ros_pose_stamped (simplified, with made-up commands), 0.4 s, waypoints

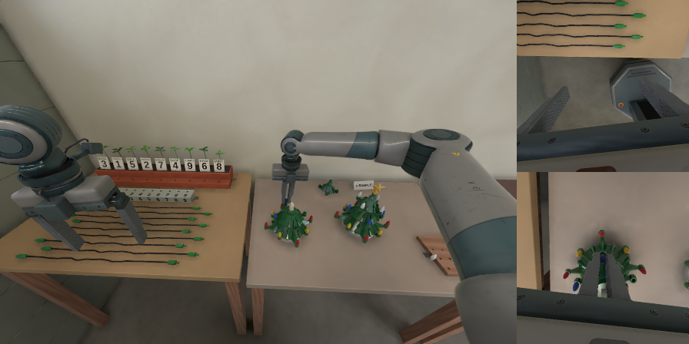R 644 -189 863, 0 0 -100, -16 -99 0, 12. L 416 301 1014, 0 0 -100, 0 -100 0, 128. Base. Camera 143 -10 1372, 81 -10 -58, -12 -99 0
right_pose: {position: {x: 0.6442, y: -0.1890, z: 0.8632}, orientation: {x: 0.997, y: -0.079, z: 0.000, w: 0.001}}
right_gripper: {position: 0.0117}
left_pose: {position: {x: 0.4163, y: 0.3015, z: 1.0138}, orientation: {x: -1.000, y: -0.001, z: 0.001, w: 0.000}}
left_gripper: {position: 0.1280}
base: {forward: 0.0000, left: 0.0000, turn_left: 0.000}

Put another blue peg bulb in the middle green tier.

right_pose: {position: {x: 0.6443, y: -0.1894, z: 0.8556}, orientation: {x: 0.997, y: -0.079, z: 0.000, w: 0.000}}
right_gripper: {position: 0.0107}
left_pose: {position: {x: 0.4160, y: 0.3015, z: 1.0139}, orientation: {x: -1.000, y: -0.001, z: 0.001, w: 0.001}}
base: {forward: 0.0000, left: 0.0001, turn_left: 0.000}
